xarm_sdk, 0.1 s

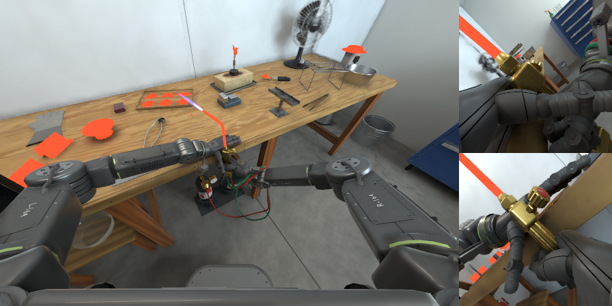R 495 58 733, -34 94 3, 94 34 9, 0, tips 19 54 91, 17 37 54, 4 34 54, -9 31 49, -17 30 46. L 562 16 738, 25 -35 -90, -55 72 -43, 81, tips 89 15 58, 23 -120 82, 4 -129 86, -15 -122 82, -33 -103 72. Base. Head 0 49. Camera 127 1 1241, 66 0 -75, 0 -100 0
right.set_servo_cartesian([494.5, 58.3, 733.0, 69.8, -84.4, -140.0])
right.set_gripper_position(0)
right.move_thumb(19.4, 54.5, 90.9)
right.move_index(17.2, 36.9, 53.9)
right.move_middle(4.1, 34.4, 54.4)
right.move_ring(-8.6, 31.2, 49.3)
right.move_little(-17.4, 29.9, 46.4)
left.set_servo_cartesian([562.4, 16.0, 737.7, -154.8, -0.8, -143.1])
left.set_gripper_position(850)
left.move_thumb(89.3, 14.7, 57.9)
left.move_index(22.8, -120.3, 81.6)
left.move_middle(3.7, -128.8, 85.7)
left.move_ring(-15.0, -121.8, 82.2)
left.move_little(-33.3, -102.9, 72.0)
base.move(0.0, 0.0, 0.0)
head.move(0.1, 48.6)

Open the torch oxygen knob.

right.set_servo_cartesian([496.5, 57.9, 732.2, 68.4, -84.5, -138.7])
right.move_thumb(20.5, 64.3, 83.4)
right.move_index(17.2, 37.8, 51.6)
right.move_middle(3.8, 35.3, 54.4)
right.move_ring(-9.4, 34.7, 47.5)
right.move_little(-17.2, 31.5, 43.6)
left.set_servo_cartesian([565.0, 15.1, 735.5, -154.3, -0.8, -143.1])
left.move_thumb(89.0, 15.0, 58.2)
left.move_index(22.9, -120.3, 81.6)
left.move_middle(3.7, -128.6, 85.7)
left.move_ring(-15.0, -122.7, 80.8)
left.move_little(-33.4, -102.4, 72.4)
base.move(-0.2, 0.0, 0.0)
